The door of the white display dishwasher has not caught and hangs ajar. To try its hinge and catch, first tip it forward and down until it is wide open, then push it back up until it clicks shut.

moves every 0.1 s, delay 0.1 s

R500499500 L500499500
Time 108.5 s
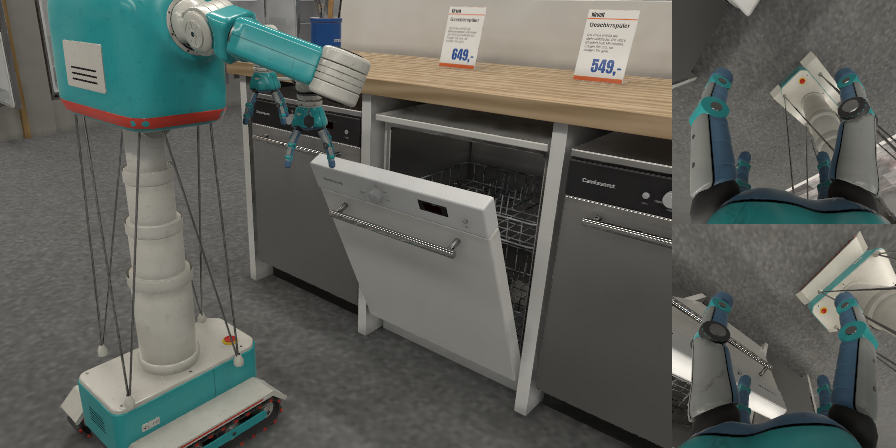C521 R481592597500600501428500569126t500427623i572500623m500572623r428500623e498535526 L447580663500600500572500430126t500573623i573500623m500427623r427500623e395528714

R502499501500501500500
R510498506502504499500
R525497514505509497500
R541494522509515495500
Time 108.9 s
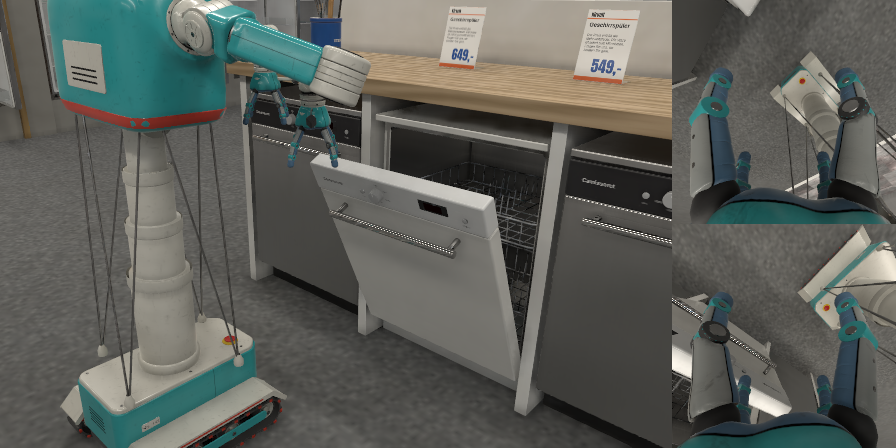C521 R484592599501600503431499572126t500427623i572500623m500572623r428500623e498535527 L447580664500600500572500430126t500573623i573500623m500427623r427500623e395528714

R555490527512520494500e501504504
R567485528514523493500e501506505
R574481525515525493500e502505506 L499498499
R575477518516525493500e502503505
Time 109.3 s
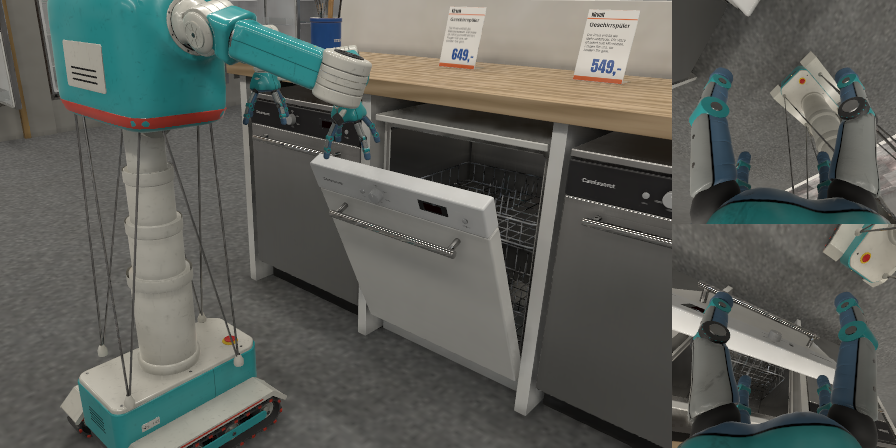C521 R510587611514597519456489589126t500427623i572500623m500572623r428500623e498536528 L447580664500600500572500430126t500573623i573500623m500427623r427500623e395528714

R569475511516524494500e501503504
R560476505514521495500e501503504
R547481500511516496500
R530487498507510498500
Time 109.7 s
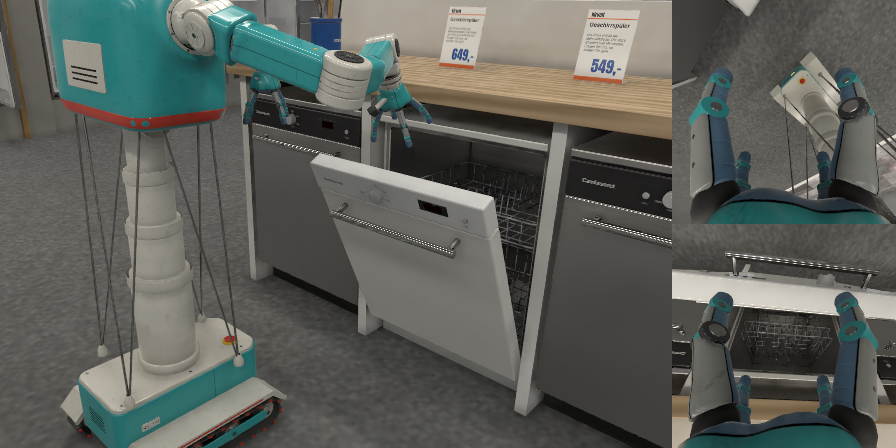C521 R542577616530590533488469594126t500427623i572500623m500572623r428500623e499537531 L447580663500600500572500430126t500573623i573500623m500427623r427500623e395528714

R513493499503505499500
hold
hold
R499499499
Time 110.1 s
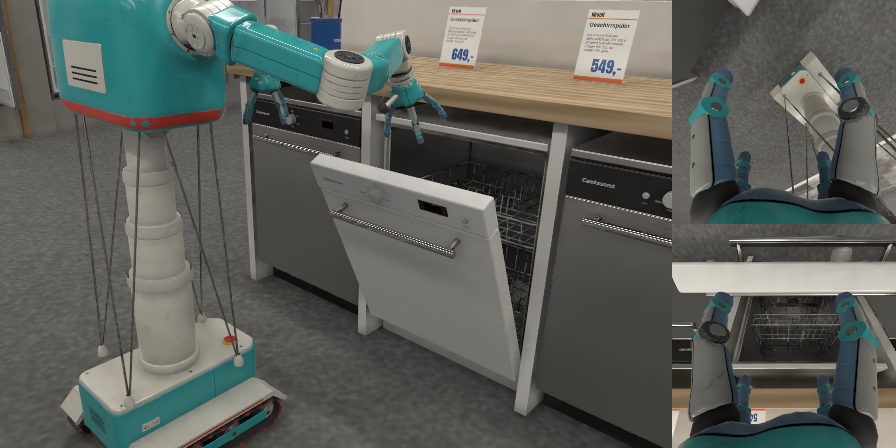C521 R545575616532588534492467594126t500427623i572500623m500572623r428500623e500537531 L447580663500600500572500430126t500573623i573500623m500427623r427500623e395528714

hold
R499498499
R499497499
hold
R499498499
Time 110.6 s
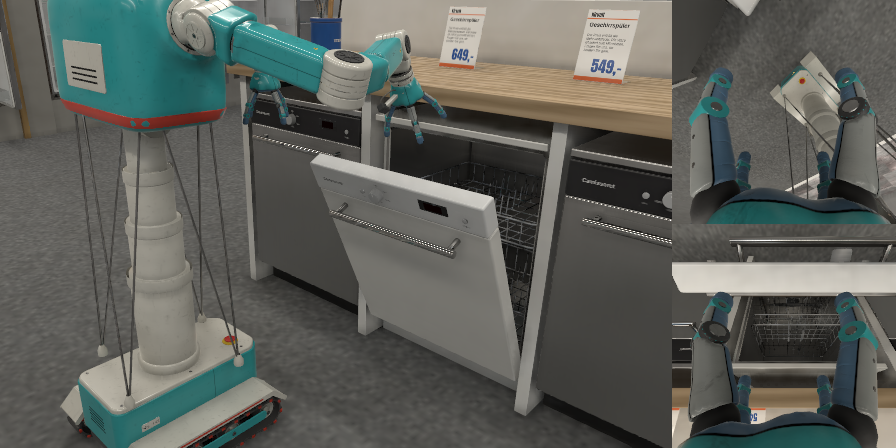C521 R545575615532588534492467594126t500427623i572500623m500572623r428500623e500537531 L447580663500600500572500430126t500573623i573500623m500427623r427500623e395528714

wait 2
R499500499 L500500500
R499504499e500505499 L500503500e501502501
R499510500e500510499 L499510499e501505502
R500516500e501514499 L499516499e502511502
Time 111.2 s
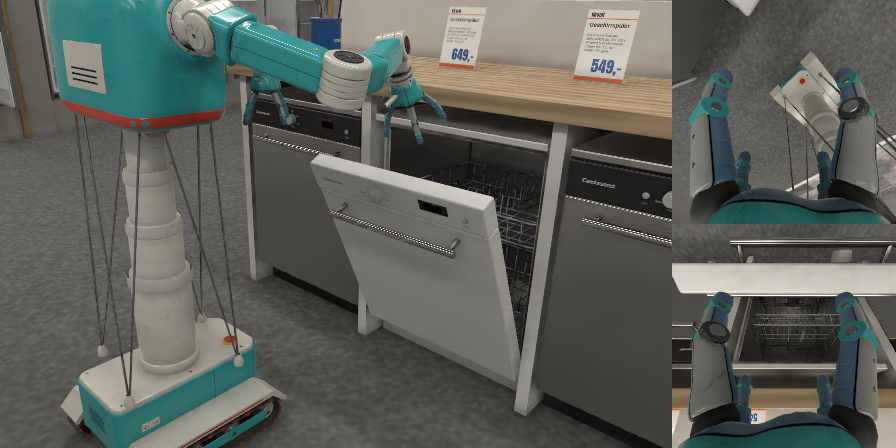C521 R545576615533588534492467594126t500427623i572500623m500572623r428500623e500538531 L447581663500600500572500430126t500573623i573500623m500427623r427500623e395528714

R500521500e501518499 L500522500e502516502
R499527499e500522499 L499527500e502520502
R500525499e500521499 L500524499e502520501
R500520500e501518499 L499520499e502519501
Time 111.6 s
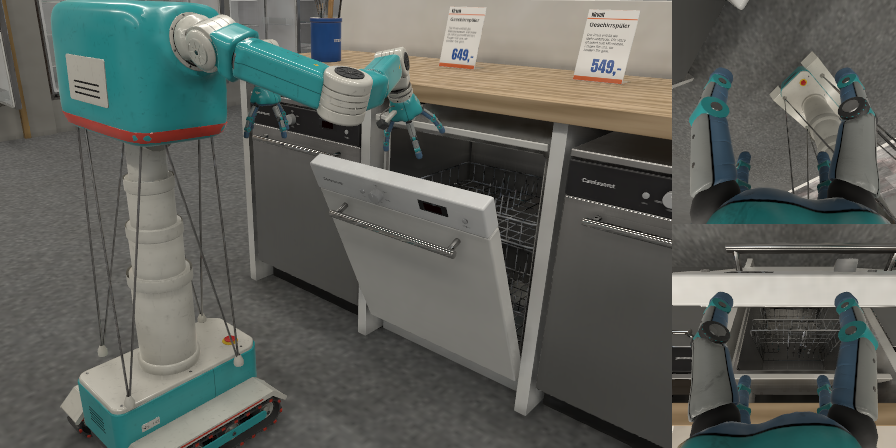C521 R545586615532588534492467594126t500427623i572500623m500572623r428500623e500546531 L447591664500600500572500430126t500573623i573500623m500427623r427500623e396535715

R499518500e501517499 L499518499e502518502
R499518500e501518499 L500518500e502518502
R500519499e501518499 L500519500e502519502
R500519499e501517499 L500519500e502519502
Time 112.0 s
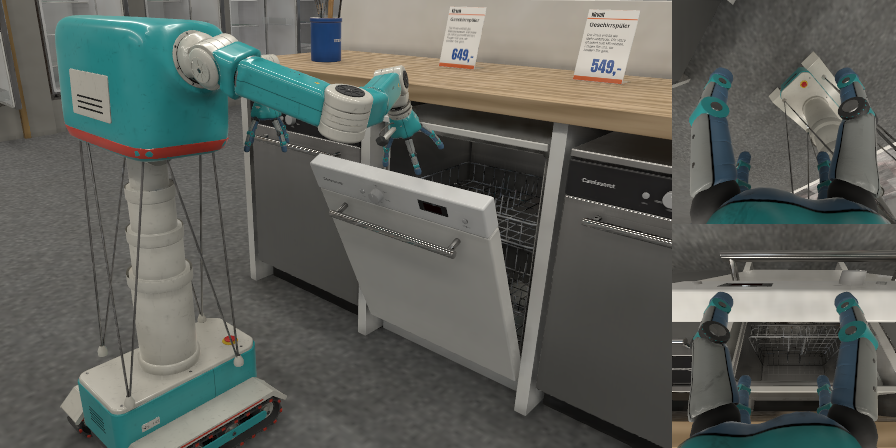C521 R545596615532588534492467594126t500427623i572500623m500572623r428500623e500554530 L447601663500600500572500430126t500573623i573500623m500427623r427500623e397543715

R499517499e501516499 L500517500e502518502
R500516500e501515499 L499517499e502516502
R500515500e502514499 L499515499e503515502
R499510500e502512499 L500510500e503513503
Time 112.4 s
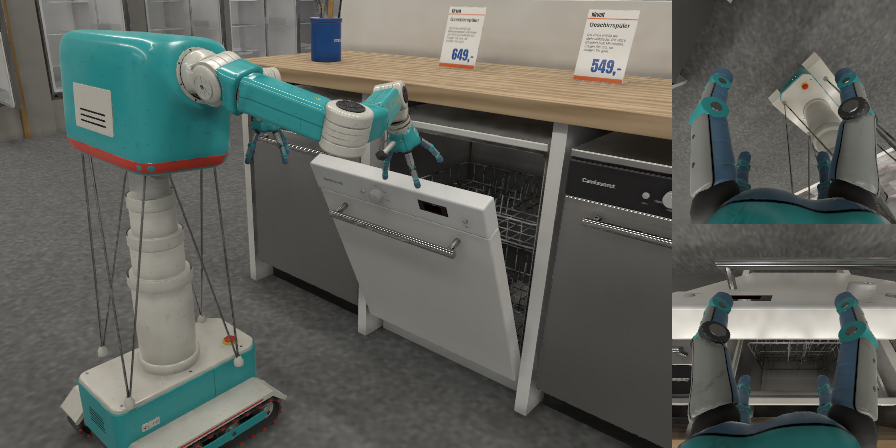C521 R545604615532588534492467594126t500427623i572500623m500572623r428500623e501561530 L447609663500600500572500430126t500573623i573500623m500427623r427500623e398551716

Re501505499 Le502505503
hold
L499499499
R500500499
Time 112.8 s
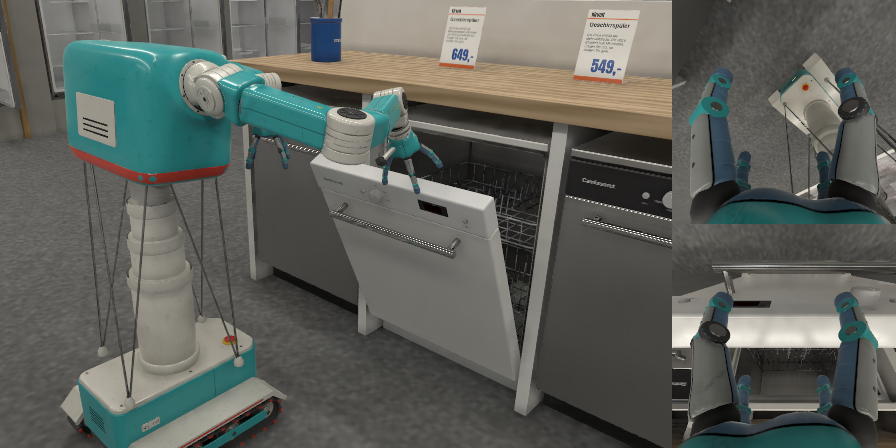C521 R545607615533588534492467594126t500427623i572500623m500572623r428500623e502563530 L447612664500600500572500430126t500573623i573500623m500427623r427500623e398554717

hold
hold
R501503501
R503509503
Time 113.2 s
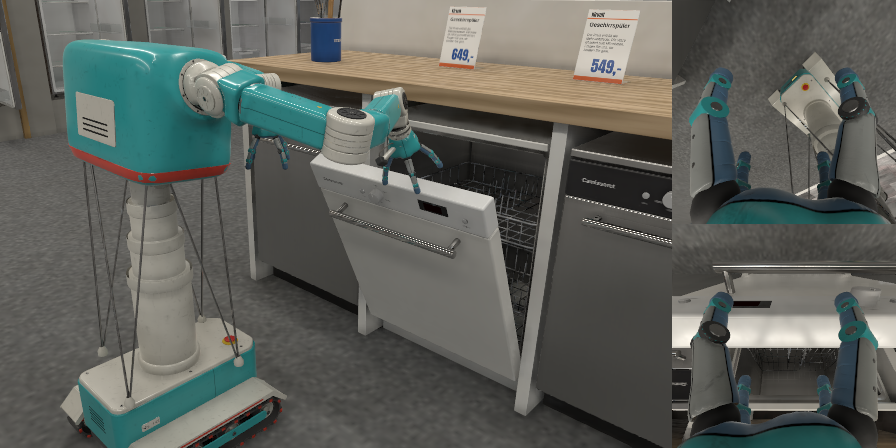C521 R545607615532588534492467594126t500427623i572500623m500572623r428500623e501563530 L447612663500600500572500430126t500573623i573500623m500427623r427500623e398554717

R505517506
R507523508
R508526508501500499500
R506527506
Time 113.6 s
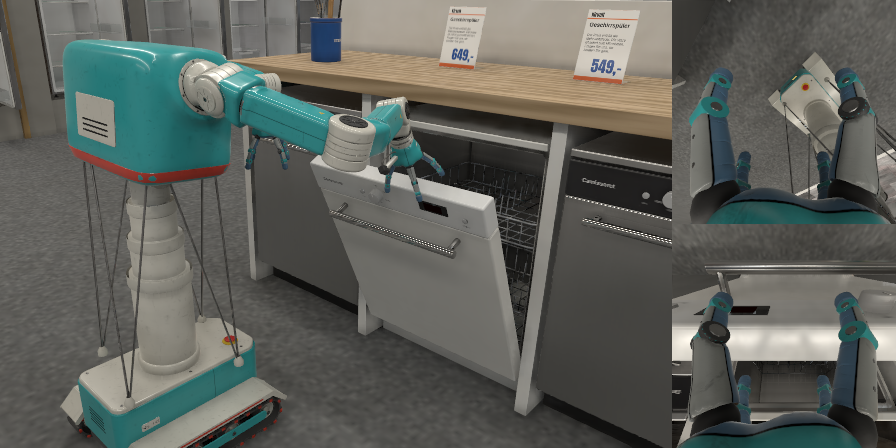C521 R548614618532589534492467594126t500427623i572500623m500572623r428500623e502569533 L447612663500600500572500430126t500573623i573500623m500427623r427500623e398554717

R499524499501500499500
R490521490501500499500
R482521481502500498500
R477525475502500498500m500496502r504500502
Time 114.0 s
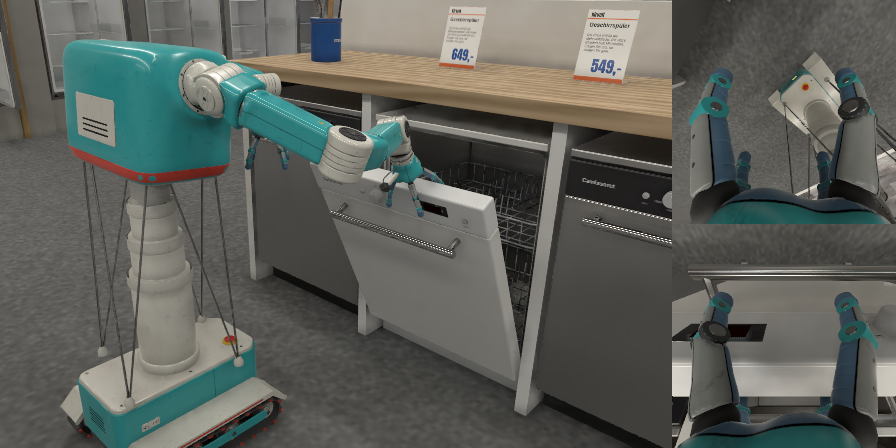C521 R547625617535586537491464593126t500427623i572500623m500576621r423500621e498574530 L447612663500600500572500430126t500573623i573500623m500427623r427500623e398554717

R472529470502501499500m500495502r505500502
R468533467502501499500m500494503r506500503
R467537465502500498500m500493503r507500503
R468539465502500498500m500492504r508500504
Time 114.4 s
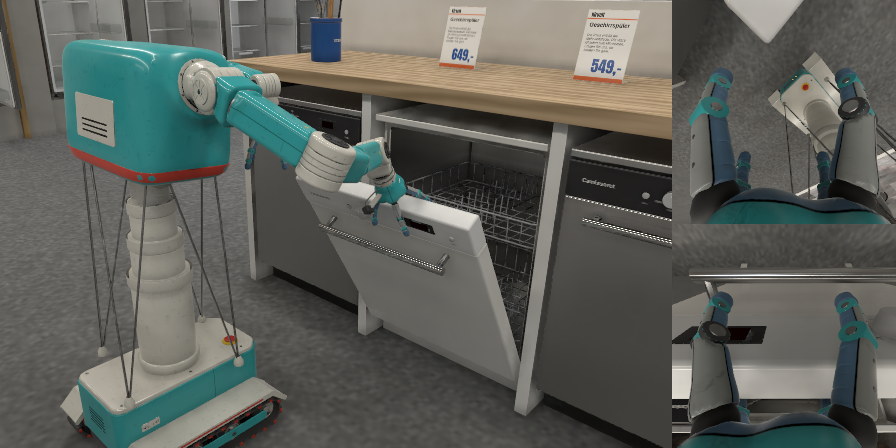C521 R536633607539582541489459591126t500427623i572500623m500577621r423500621e490574518 L447612663500600500572500430126t500573623i573500623m500427623r427500623e398554717

R469540467501501499500m500491504r510500504
R470541468501501499500m500490504
R471543469502500499500m500489504r511500504
R472545470501500499500m500489504r512500505
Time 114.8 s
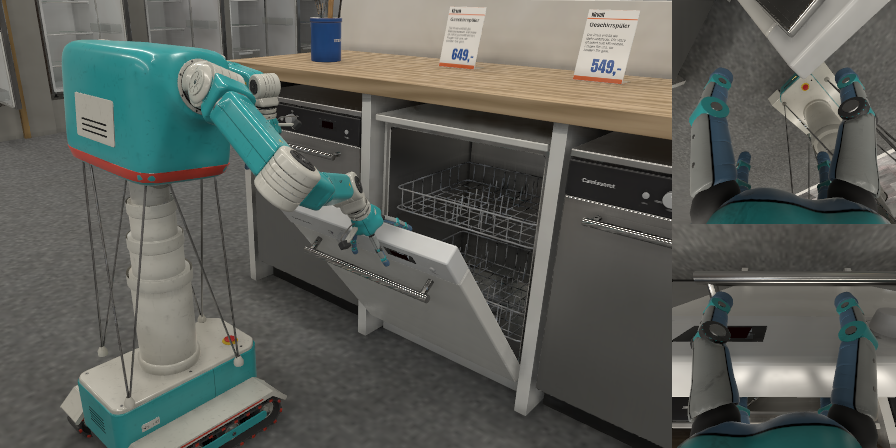C521 R521649591545575548486453587126t500427623i572500623m500577622r423500621e466581504 L447612663500600500572500430126t500573623i573500623m500427623r427500623e398554717

R474546472501501499500m500489504r513500505
R475547474501501499500m500488505r514500505
R477548475501501499500m500487505
R478549476501501499500m500486505r515500506
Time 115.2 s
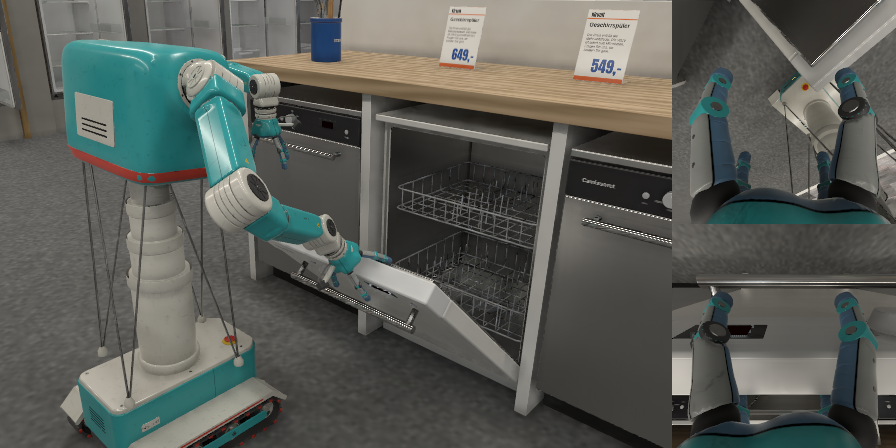C521 R511664580549570552483450585126t500427623i572500623m500576621r423500621e450588501 L447612663500600500572500430126t500573623i573500623m500427623r427500623e398554717

R480549478501500499500r515500506
R482550480502500499500m500485506r516500506
R484551482502501499500m500485506
R483550481501501499500m500487504r513500504
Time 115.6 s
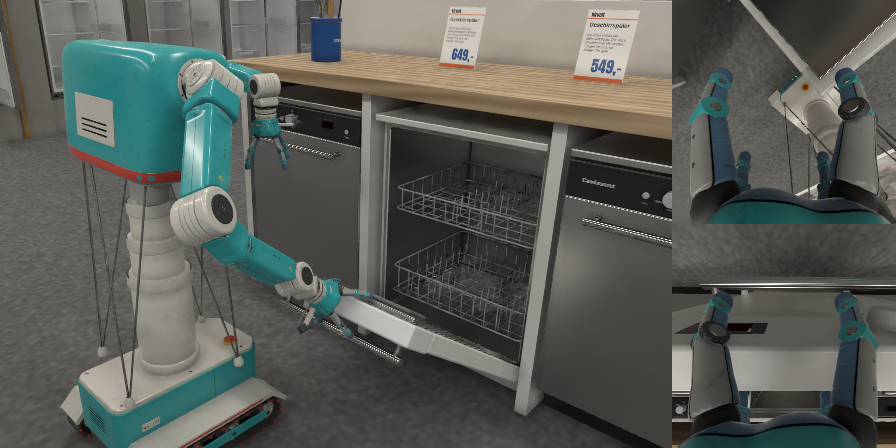C521 R501683569553563556480445581126t500427623i572500623m500573623r428500623e434597506 L447612663500600500572500430126t500573623i573500623m500427623r427500623e398554717

R482544481502500497500m500499500
R483541483503500497500m500506498r502500500
R486534487502501498500m500508497r499500500
R490525490501501499500m500508497r498500499
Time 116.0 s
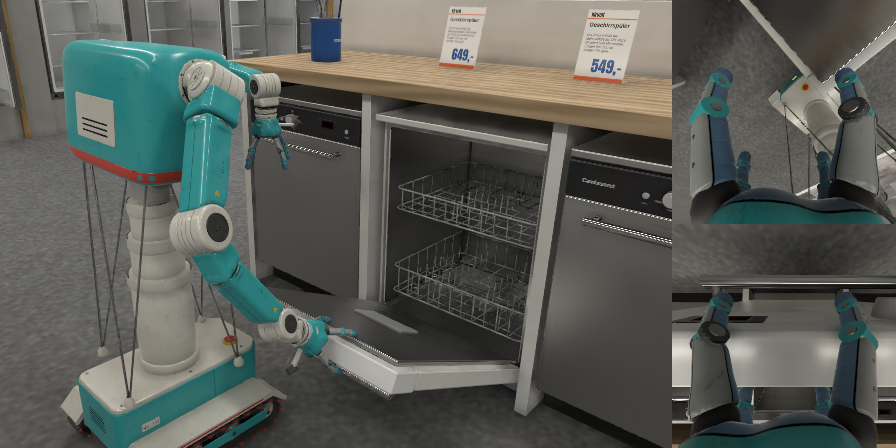C521 R494704562556558559477442579124t500427623i572500623m500565626r437500627e430609518 L447612663500600500572500430126t500573623i573500623m500427623r427500623e398554717

R494517493501500499500r496500499
R496511495r496500499
R498505497r496500499
Rr497500499
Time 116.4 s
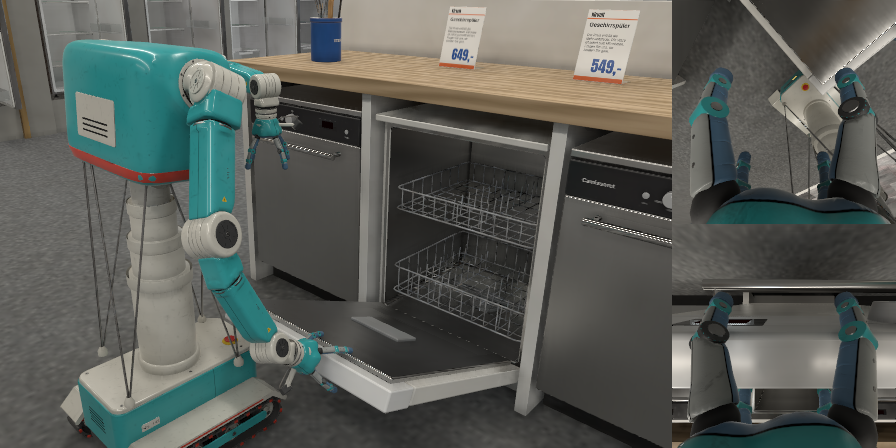C521 R491712559557556560476442578126t500427623i572500623m500572623r431500625e433615526 L447612663500600500572500430126t500573623i573500623m500427623r427500623e398554717

Rr498500499
Rr499500499
R500499500r499500499
hold
hold
R500499501
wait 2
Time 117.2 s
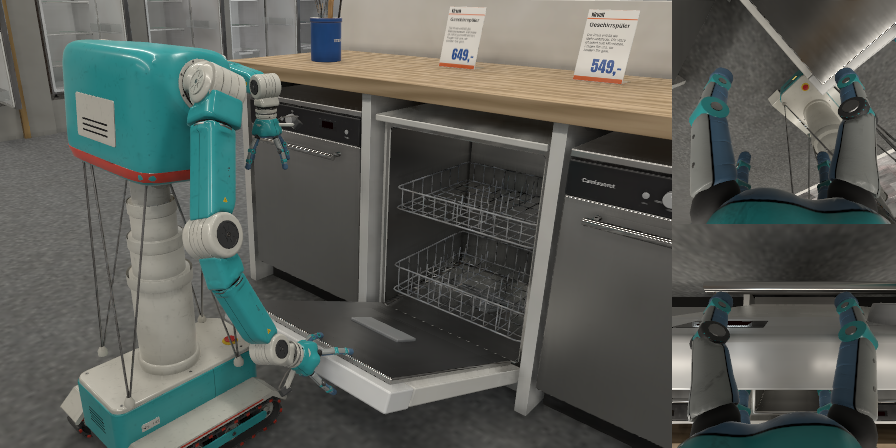C521 R490713559557557560477442578126t500427623i572500623m500573623r427500623e433615526 L447612663500600500572500430126t500573623i573500623m500427623r427500623e398554717

hold
R502492502
R504483504501500499500
R506475506502500498500
R510466511504500497500
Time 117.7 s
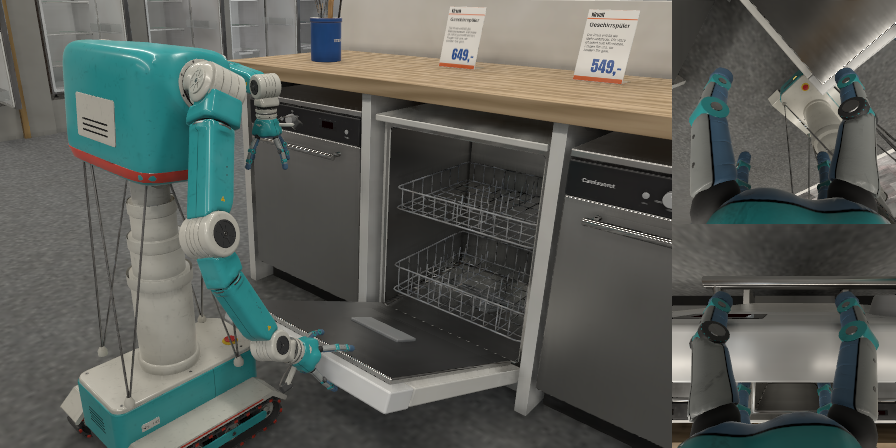C521 R491710559557557559477442578126t500426623i574500622m500573623r427500623e431613523 L447612663500600500572500430126t500573623i573500623m500427623r427500623e398554717

R515456516505500495500t500503501
R518449519506500494500i495500502
R520445521506500494500t500504502
R521445523506499494500t500505502i493500503
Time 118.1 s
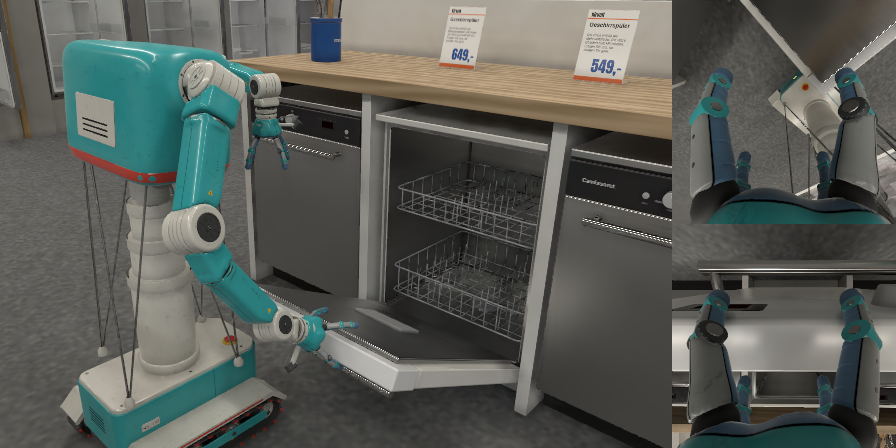C521 R495694563560551562474439575126t500425622i577500621m500573623r427500623e426606515 L447612663500600500572500430126t500573623i573500623m500427623r427500623e398554717

R522446524507499494500
R523447525507500494500i493500503
R524448526507500493500t500506503i492500504
R525449527507499493500
